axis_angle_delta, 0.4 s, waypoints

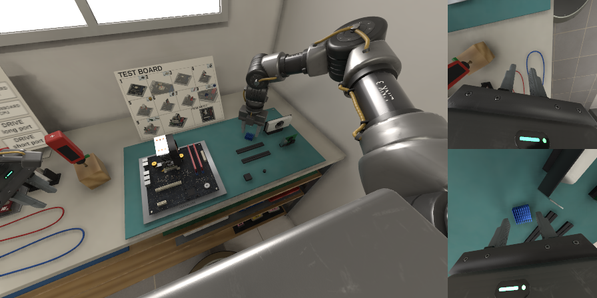R 580 -326 44, 0 0 -100, -70 -71 0, 54. L 429 331 188, 0 0 -100, -93 37 0, 27. Base. Head -20 51. Camera 122 -27 571, 60 -22 -77, -35 -94 0

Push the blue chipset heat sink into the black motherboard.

right position: 0.1 0.0 -2.1; rotation: -0.22 -0.05 0.97 0.8
left position: 0.0 0.0 0.0
base: 0.0 0.0 0.0
head: 0.1 0.0
